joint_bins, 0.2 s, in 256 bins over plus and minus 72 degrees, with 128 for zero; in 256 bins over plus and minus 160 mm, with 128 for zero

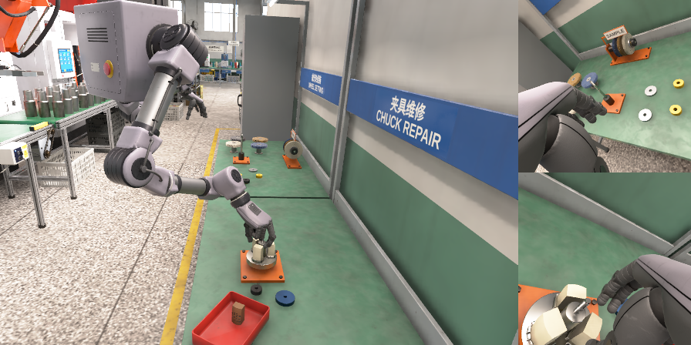R joints -42 8 111 -33 -63 92, 178 -400 118, 1 1 -100, 32 -95 -1, 41, tips 14 19 124, 23 75 125, 5 75 125, -11 41 60, -27 38 54. L joints 26 26 93 25 -81 1, 592 425 351, 0 0 -100, -100 0 0, 96, tips 15 12 123, 26 -105 124, 5 -106 125, -16 -106 122, -40 -102 103. Torso joints 686. Base. Camera -538 -997 685, 72 61 -34, 66 -75 4

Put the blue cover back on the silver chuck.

120 142 138 137 127 128 111 129 128 128 128 128 128 128 129 128 128 128 130 127 128 131 128 128 128 128 128 128 255 128 128 128 128 128 128 128 128 128 128 128 128 128 128 128 128 128 128 128
